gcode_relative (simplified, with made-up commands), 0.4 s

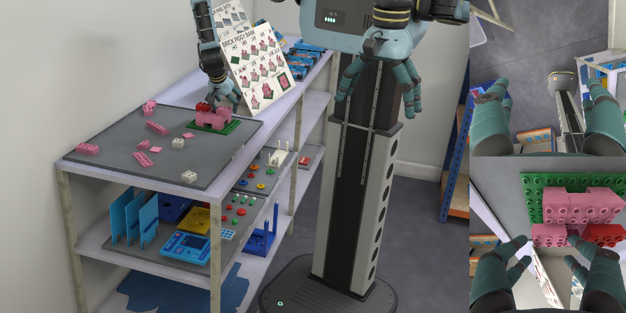R 23 -458 90, -49 -11 -86, 23 -97 0, 59, tips 18 -38 131, 19 38 131, -19 35 131, -19 -35 131. L 505 236 410, 0 0 -100, 0 -100 0, 112, tips 19 66 131, 19 -66 131, -19 -66 131, -19 66 131. Base. Camera 1358 523 728, -73 -51 -45, -58 81 2

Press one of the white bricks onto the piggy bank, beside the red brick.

T1 G91 G1 X62.0 Y-8.6 Z23.6 A0.1 B0.0 C3.6 S58.4
T2 G91 G1 X0.0 Y0.4 Z-0.1
